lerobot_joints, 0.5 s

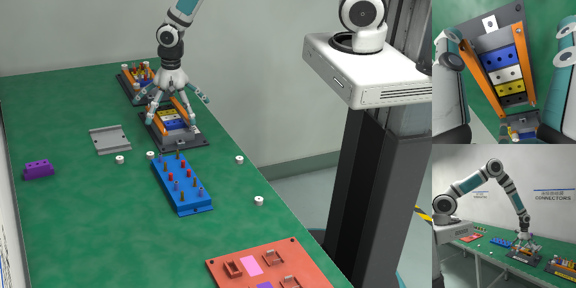R joints 26 48 103 0 29 38, 524 -229 70, 0 0 -100, 44 -90 0, 158, tips 0 -106 138, 112 -36 129, 69 95 129, -60 81 142, -112 -36 129. Torso joints 783. Base. Camera 797 1233 884, -23 -81 -53, -97 26 3
{"j1.pos": 26.4, "j2.pos": 47.9, "j3.pos": 103.5, "j4.pos": 0.1, "j5.pos": 28.6, "j6.pos": 37.7, "grip.pos": 100, "thumb_x.pos": 0.0, "thumb_y.pos": -105.6, "thumb_z.pos": 137.7, "index_x.pos": 111.5, "index_y.pos": -36.2, "index_z.pos": 129.3, "middle_x.pos": 68.8, "middle_y.pos": 95.0, "middle_z.pos": 129.3, "ring_x.pos": -60.0, "ring_y.pos": 81.1, "ring_z.pos": 141.8, "little_x.pos": -111.6, "little_y.pos": -36.0, "little_z.pos": 129.4, "t1.pos": 783.4, "forward.pos": 0.0, "left.pos": 0.0, "turn_left.pos": 0.0}

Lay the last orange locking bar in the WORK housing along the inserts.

{"j1.pos": 25.8, "j2.pos": 47.2, "j3.pos": 104.4, "j4.pos": -3.3, "j5.pos": 27.2, "j6.pos": 41.6, "grip.pos": 100, "thumb_x.pos": 0.0, "thumb_y.pos": -100.2, "thumb_z.pos": 140.9, "index_x.pos": 111.4, "index_y.pos": -36.2, "index_z.pos": 129.4, "middle_x.pos": 68.8, "middle_y.pos": 94.9, "middle_z.pos": 129.4, "ring_x.pos": -55.2, "ring_y.pos": 69.4, "ring_z.pos": 147.6, "little_x.pos": -111.5, "little_y.pos": -36.0, "little_z.pos": 129.5, "t1.pos": 783.4, "forward.pos": 0.0, "left.pos": 0.1, "turn_left.pos": 0.0}
